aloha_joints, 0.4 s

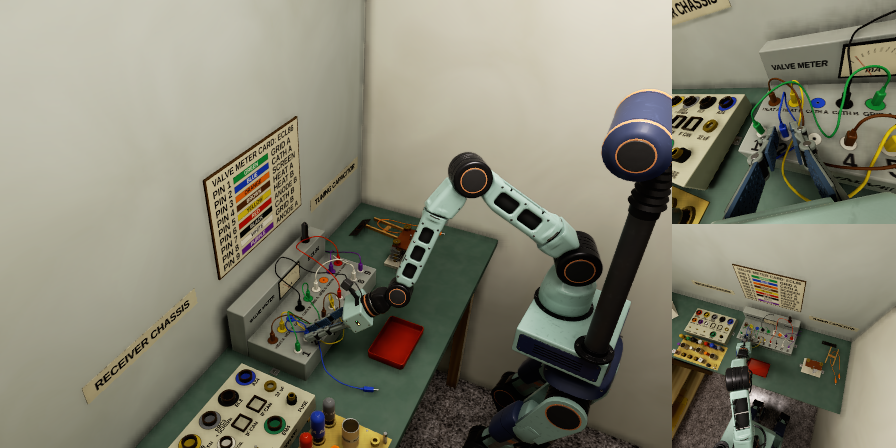R joints -23 48 15 113 16 -37 -20, 584 376 99, 71 41 -57, 50 -87 -1, 23. Torso joints 380. Base. Camera -104 1265 1226, 47 -68 -56, -83 -56 0
[-0.408, 0.840, 0.268, 1.966, 0.278, -0.643, -0.346, 0.17, 0.380, 0.000, 0.000, 0.000]

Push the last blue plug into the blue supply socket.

[-0.404, 0.738, 0.274, 2.045, 0.299, -0.621, -0.343, 0.17, 0.380, 0.000, 0.000, 0.000]
